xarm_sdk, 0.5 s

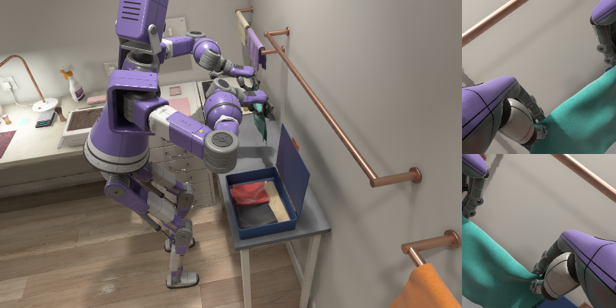R 470 -88 1052, 36 5 -93, 92 14 36, 0, tips 15 38 124, 21 53 126, 4 53 126, -12 55 121. L 471 82 1052, 35 -6 -93, -92 14 -36, 0, tips 15 -40 124, 21 -54 125, 4 -52 125, -13 -47 122. Base. Camera 216 -1100 1757, 9 75 -65, 98 -17 -6
right.set_servo_cartesian([469.9, -87.8, 1051.8, 158.9, 0.2, 98.8])
right.set_gripper_position(0)
right.move_thumb(15.2, 38.1, 124.0)
right.move_index(21.2, 52.7, 125.6)
right.move_middle(3.7, 52.7, 125.7)
right.move_ring(-12.2, 55.5, 120.8)
left.set_servo_cartesian([470.6, 82.4, 1051.9, -159.0, -0.4, -99.1])
left.set_gripper_position(0)
left.move_thumb(15.4, -39.6, 123.6)
left.move_index(21.1, -53.7, 125.0)
left.move_middle(3.9, -51.5, 124.7)
left.move_ring(-12.7, -46.6, 121.5)
base.move(0.0, 0.0, 0.0)

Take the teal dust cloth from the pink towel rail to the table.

right.set_servo_cartesian([469.9, -88.3, 1051.8, 158.9, 0.2, 98.8])
right.set_gripper_position(4)
right.move_thumb(16.1, 46.7, 121.2)
right.move_index(20.3, 47.9, 124.2)
right.move_middle(4.3, 49.7, 124.5)
right.move_ring(-12.1, 55.5, 120.8)
left.set_servo_cartesian([470.6, 81.9, 1051.9, -159.0, -0.2, -99.1])
left.move_thumb(15.4, -45.7, 121.7)
left.move_index(20.7, -49.0, 123.3)
left.move_middle(4.0, -49.5, 123.8)
base.move(0.0, 35.6, 0.0)
